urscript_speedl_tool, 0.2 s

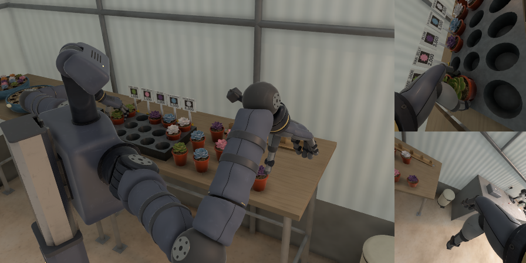R 183 486 702, 0 100 0, 80 0 59, 96, tips 15 -12 123, 21 106 124, 4 106 125, -13 107 122, -28 104 102. L -457 804 1616, -4 96 27, -99 -1 -14, 62, tips 15 -8 124, 24 -84 126, 6 -85 125, -10 -43 56, -22 -41 51. Base. Camera 875, -3 49 87, 100 6 0

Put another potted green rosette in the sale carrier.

speedl(in_tool([0.000, 0.000, 0.000, 0.00, 0.00, 0.00]), a=5) # right
rq_move(0) # right
set_thumb([0.000, 0.000, 0.000]) # right
set_index([0.000, 0.000, 0.000]) # right
set_middle([0.000, 0.000, 0.000]) # right
set_ring([0.000, 0.000, 0.000]) # right
set_little([0.000, 0.000, 0.000]) # right
speedl(in_tool([0.008, 0.000, 0.020, 0.00, 0.00, 0.00]), a=5) # left
rq_move(129) # left
set_thumb([0.000, 0.054, 0.005]) # left
set_index([0.004, -0.023, 0.001]) # left
set_middle([0.000, -0.029, 0.005]) # left
set_ring([0.000, 0.000, 0.000]) # left
set_little([0.000, 0.000, 0.000]) # left
set_base([0.000, 0.000, 0.00])
